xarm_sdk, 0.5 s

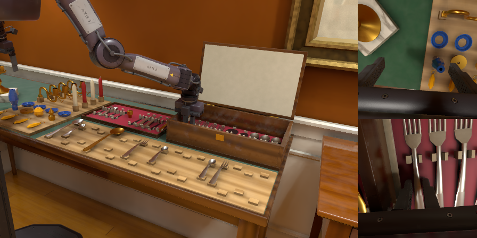R 485 -496 28, 12 0 -99, 0 -100 0, 17. L 295 361 206, 14 5 -99, 3 -100 -5, 110. Base. Camera -553 -937 495, 84 40 -36, 44 -89 5
right.set_servo_cartesian([484.9, -496.1, 28.0, -179.9, -7.0, -0.2])
right.set_gripper_position(133)
left.set_servo_cartesian([295.2, 361.1, 205.5, -177.2, -8.3, 1.3])
left.set_gripper_position(850)
base.move(0.0, 0.0, 0.0)

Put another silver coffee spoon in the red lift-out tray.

right.set_servo_cartesian([485.0, -495.3, 98.8, -179.9, -7.0, -0.2])
right.set_gripper_position(234)
left.set_servo_cartesian([295.3, 361.2, 205.5, -177.2, -8.2, 1.3])
base.move(0.1, 0.1, 0.0)
